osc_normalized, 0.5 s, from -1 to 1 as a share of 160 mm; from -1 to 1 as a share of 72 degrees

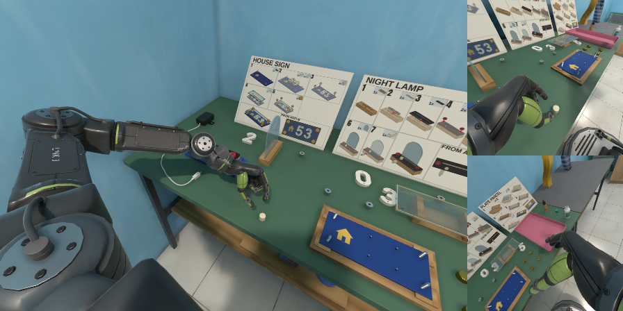R 322 -363 1107, 55 52 -65, 47 -84 -27, 96, tips 15 -12 123, 21 106 124, 4 106 125, -13 107 122, -28 104 102. L 402 219 832, -24 -58 -78, -92 39 0, 17, tips 14 -24 124, 15 -69 126, 6 -44 74, -10 -40 66, -21 -39 59. Base. Head 39 41. Camera 85 53 1308, 59 47 -66, 63 -78 0

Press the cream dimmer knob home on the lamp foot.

[0.000, 0.000, 0.000, 0.000, 0.000, 0.000, -1.00, 0.000, 0.000, 0.000, 0.000, 0.000, 0.000, 0.000, 0.000, 0.000, 0.000, 0.000, 0.000, 0.000, 0.000, 0.000, -0.042, -0.067, -0.106, 0.000, 0.000, 0.000, 0.65, 0.000, 0.000, 0.000, 0.000, 0.000, 0.000, 0.000, 0.000, 0.000, 0.000, 0.000, 0.000, 0.000, 0.000, 0.000, 0.000, 0.000, 0.000, 0.000, 0.000]
